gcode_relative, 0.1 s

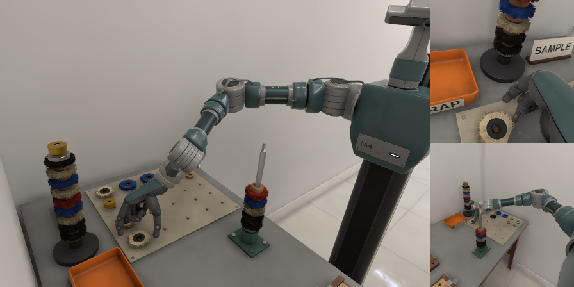R 708 -268 31, 26 33 -91, 77 -64 -1, 49, tips 15 3 125, 15 90 126, 6 43 74, -10 40 66, -22 39 59. Base. Camera 922 235 535, -60 -68 -43, -77 64 8

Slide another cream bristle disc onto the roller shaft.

G91 G1 X-0.6 Y-0.1 Z-6.4 A0.0 B0.0 C0.0 S45.0
M100 (thumb) 0.1 1.8 0.0
M100 (index) -0.5 -1.1 0.0
